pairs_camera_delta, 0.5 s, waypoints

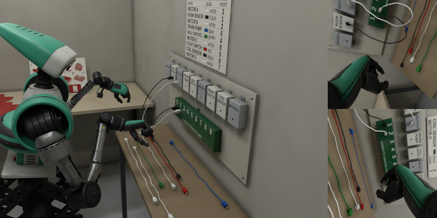R -64 145 1348, 65 76 -5, 66 -53 54, 11, tips 15 28 124, 15 66 125, 6 43 74, -10 40 66, -21 39 59. L -228 -45 1756, 12 59 80, -99 7 10, 12, tips 15 -28 124, 15 -66 126, 6 -43 74, -10 -40 66, -22 -39 59. Base. Camera 1522, 1 -94 -34

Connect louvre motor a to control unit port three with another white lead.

R: position x=+71 y=+104 z=-54 rotation rx=-8.1 ry=+15.3 rz=+17.0 grip=+1 thumb thumb_x=+0 thumb_y=+0 thumb_z=+0 index index_x=+0 index_y=+0 index_z=+0 middle middle_x=+0 middle_y=+0 middle_z=+0 ring ring_x=+0 ring_y=+0 ring_z=+0 little little_x=+0 little_y=+0 little_z=+0 | L: position x=-1 y=+123 z=+20 rotation rx=+9.2 ry=-20.9 rz=-2.2 grip=-1 thumb thumb_x=-1 thumb_y=+0 thumb_z=+0 index index_x=+0 index_y=+0 index_z=+0 middle middle_x=+0 middle_y=+0 middle_z=+0 ring ring_x=+0 ring_y=+0 ring_z=+0 little little_x=+0 little_y=+0 little_z=+0 | base forward=+0 left=+0 turn_left=+0.0
